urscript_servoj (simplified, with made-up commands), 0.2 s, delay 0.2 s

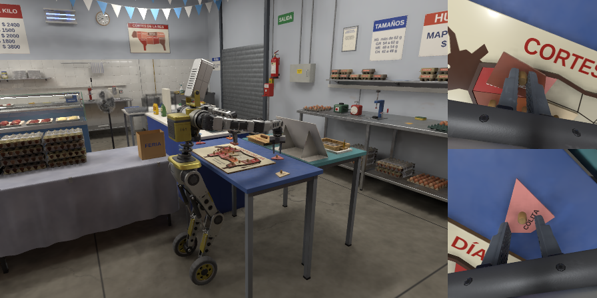R joints 82 26 -87 55 -96 85 -21, 584 -217 51, 0 0 -100, 76 -65 0, 34. L joints 88 36 -95 109 -102 84 80, 434 117 84, 14 2 -99, 11 -99 0, 12. Torso joints 425. Base. Camera -660 -1717 629, 46 85 -27, 88 -48 -2
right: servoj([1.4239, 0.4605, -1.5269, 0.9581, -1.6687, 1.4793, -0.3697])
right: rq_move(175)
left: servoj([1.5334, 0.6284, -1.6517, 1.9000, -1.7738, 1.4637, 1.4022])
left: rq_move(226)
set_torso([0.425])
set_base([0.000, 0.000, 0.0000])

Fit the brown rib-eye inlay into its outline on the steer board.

right: servoj([1.4241, 0.4609, -1.5282, 0.9621, -1.6706, 1.4782, -0.3652])
left: servoj([1.5234, 0.3599, -1.6518, 1.8263, -1.7785, 1.4868, 1.5834])
left: rq_move(255)
